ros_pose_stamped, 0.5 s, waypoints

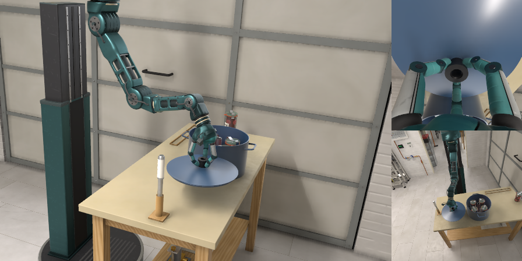R 591 -135 155, 0 0 -100, -91 43 0, 26, tips 0 -21 151, 18 10 151, -19 11 151. Base. Camera 958 -1524 793, -26 91 -33, 95 30 7
pose: {position: {x: 0.5909, y: -0.1345, z: 0.1552}, orientation: {x: -0.536, y: 0.844, z: 0.000, w: 0.002}}
gripper: {position: 0.0261}
thumb: {thumb_x: 0.0000, thumb_y: -0.0214, thumb_z: 0.1511}
index: {index_x: 0.0182, index_y: 0.0105, index_z: 0.1508}
middle: {middle_x: -0.0189, middle_y: 0.0109, middle_z: 0.1509}
base: {forward: 0.0000, left: 0.0000, turn_left: 0.000}

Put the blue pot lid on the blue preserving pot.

pose: {position: {x: 0.5892, y: -0.0788, z: 0.2377}, orientation: {x: -0.536, y: 0.844, z: 0.001, w: 0.000}}
gripper: {position: 0.0117}
thumb: {thumb_x: 0.0000, thumb_y: 0.0075, thumb_z: 0.1342}
index: {index_x: -0.0157, index_y: -0.0094, index_z: 0.1249}
middle: {middle_x: 0.0159, middle_y: -0.0090, middle_z: 0.1250}
